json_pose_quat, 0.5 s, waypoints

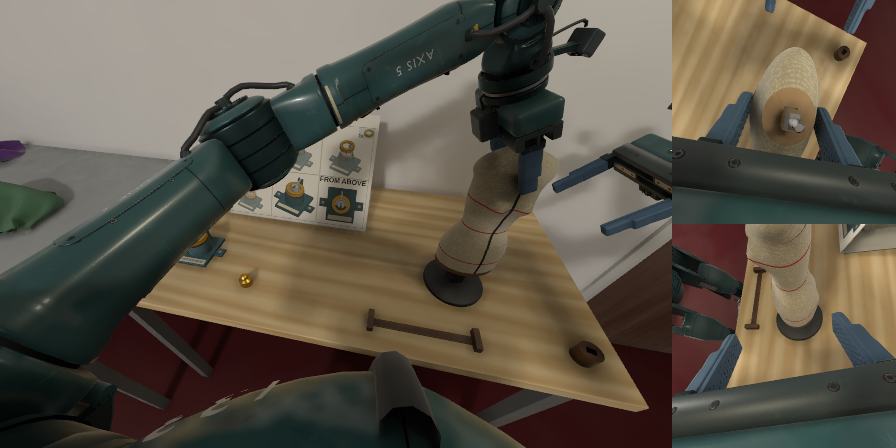R 493 -312 241, -17 75 -64, 98 21 -1, 97. L 482 -180 292, 9 -43 -90, -98 -20 0, 66. Base. Head 11 43. Camera 111 16 485, 72 14 -68, 20 -98 0
{"right": {"position": [0.493, -0.312, 0.241], "rotation": [0.331, -0.572, -0.703, -0.263], "gripper": 0.097}, "left": {"position": [0.482, -0.180, 0.292], "rotation": [0.143, 0.755, -0.616, 0.175], "gripper": 0.066}, "base": [0.000, 0.000, 0.000], "head": [0.199, 0.750]}

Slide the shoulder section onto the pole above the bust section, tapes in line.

{"left": {"position": [0.481, -0.180, 0.291], "rotation": [0.142, 0.754, -0.616, 0.176], "gripper": 0.081}}
